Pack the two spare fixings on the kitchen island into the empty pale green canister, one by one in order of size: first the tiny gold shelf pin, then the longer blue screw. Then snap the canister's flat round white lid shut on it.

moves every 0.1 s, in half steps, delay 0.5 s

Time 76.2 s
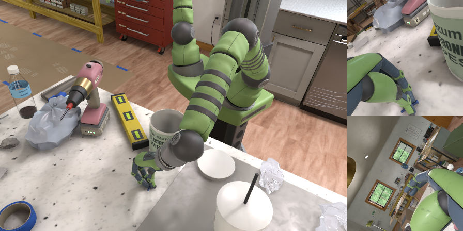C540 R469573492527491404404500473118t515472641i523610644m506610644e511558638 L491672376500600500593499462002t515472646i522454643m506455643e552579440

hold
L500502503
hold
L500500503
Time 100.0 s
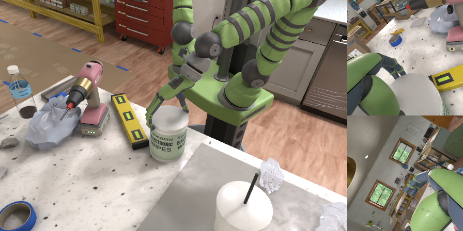C540 R469573492527491404404500473118t515472641i523610644m506610644e510558638 L504639415500600500582500557118t515526641i524394644m506393644e606552469

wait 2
L503502500t501472507i498520501m500511500
Lt500491503i499507501m500504500
Lt500501500i500499500m500499500
Li500499500m500499500
Lt500501499i500498500m500498500
L502500501t500503498i500499500m500498500
Lt500506497i500494498m500493498
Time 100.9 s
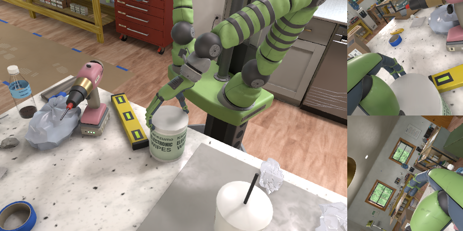C540 R469573492527491404404500473118t515472641i523610644m506610644e510558638 L504639415500600500582500557118t514527641i524394644m506393643e606552469

Lt501511494i499488494m500489494
Lt501509496i499489494m500490494
Lt501504498i499493496
L502494501
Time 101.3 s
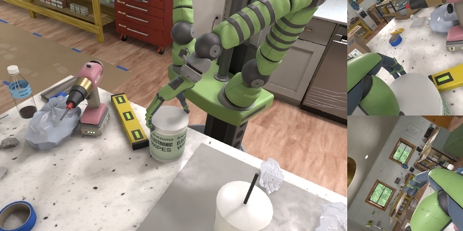C540 R469573492527491404404500473118t515472641i523610644m506610644e510558638 L504639415500600500582500557118t514528640i525391643m506391643e606552469

L502474501
L503450502
L510426510495500506500
L520414520489500511500
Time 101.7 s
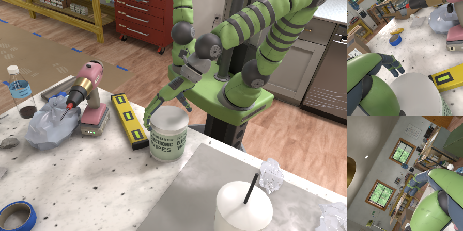C540 R469573492527491404404500473118t515472641i523610644m506610644e510558638 L504639415500600500582500557118t515539635i524380638m506380638e606552469

L535414533481500521500e616528497
L545420543474500528500e639540497
L555428550470500532500
L555432553469500534500
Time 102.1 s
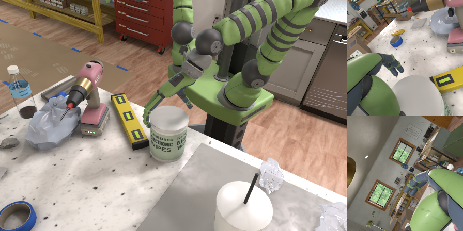C540 R469573492527491404404500473118t515472641i523610644m506610644e510558638 L505633415499600499582501557118t515539635i523379637m506379637e609552469

L552440548471500531500
L542450540475500526500
L526468528484502518500
L513484515
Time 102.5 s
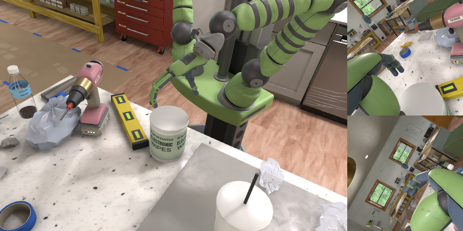C540 R469573492527491404404500473118t515472641i523610644m506610644e510558638 L509621419488599489581516556118t515539635i523379637m506379637e624555469

hold
hold
hold
hold
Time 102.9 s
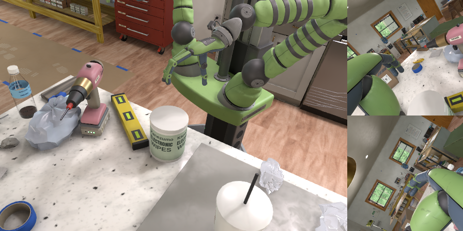C540 R469573492527491404404500473118t515472641i523610644m506610644e510558638 L516611426471592473576539552118t515539635i523379637m506379637e644563472

hold
L500500500
L498500499
hold
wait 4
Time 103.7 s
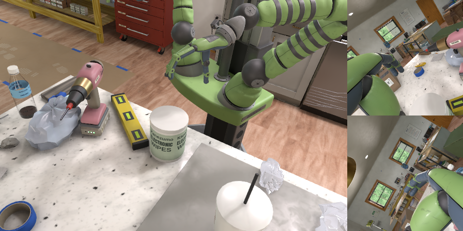C540 R469573492527491404404500473118t515472641i523610644m506610644e510558638 L517610427469591471576542550118t515539635i523379637m506379637e648565474

hold
hold
hold
hold
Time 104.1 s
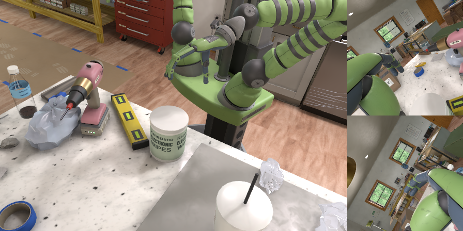C540 R469573492527491404404500473118t515472641i523610644m506610644e510558638 L517610427469591471576542550118t515539635i523379637m506379637e648565474

hold
hold
hold
hold
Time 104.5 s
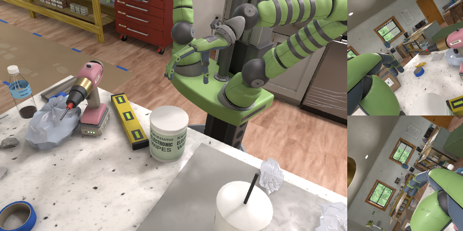C540 R469573492527491404404500473118t515472641i523610644m506610644e510558638 L517610427469591471576542550118t515539635i523379637m506379637e648565474

hold
hold
hold
hold
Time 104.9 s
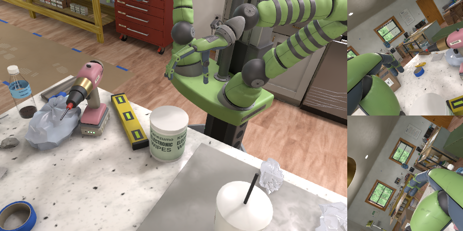C540 R469573492527491404404500473118t515472641i523610644m506610644e510558638 L517610427469591471576542550118t515539635i523379637m506379637e648565474

done
